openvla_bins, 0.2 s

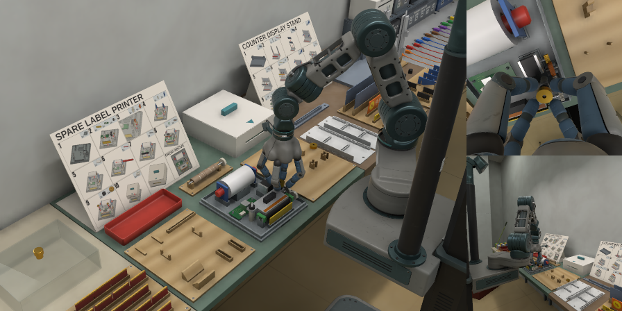R 137 74 1729, -1 82 57, 95 19 -26, 34, tips 0 -26 157, 26 0 157, 0 26 157, -25 0 157. Base. Camera 1130, 2 -82 -58

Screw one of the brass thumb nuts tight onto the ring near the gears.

128 128 128 128 121 123 53 128 128 128 128 128 128 128 128 128 128 128 128 128 128 128
